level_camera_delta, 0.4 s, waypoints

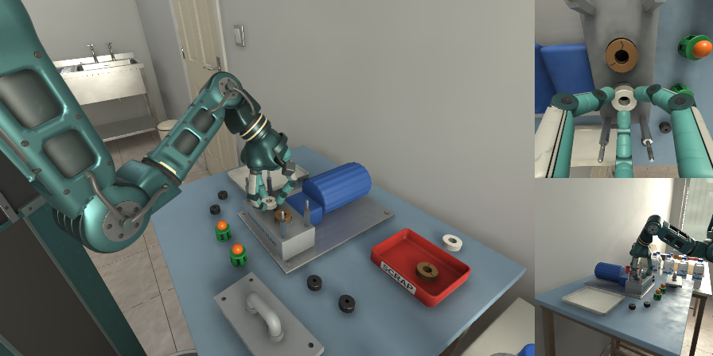R -20 356 489, 0 100 0, -100 0 4, 27, tips 0 -22 152, 20 12 152, -18 11 152. Base. Camera 435, -3 52 85, 100 6 0

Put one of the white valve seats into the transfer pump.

R500500500500500500501t500499500i501500500m499500500 B500500500
